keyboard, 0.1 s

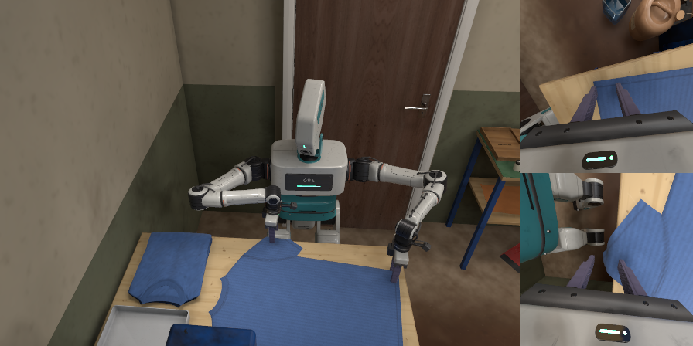R 27 1369 1250, 1 99 10, -21 10 -97, 57. L 499 1372 1028, 0 100 -1, -20 -1 -98, 45. Base. Camera 1387, -2 63 78, 100 3 0

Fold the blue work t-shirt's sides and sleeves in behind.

R> s4 L> s1 x10
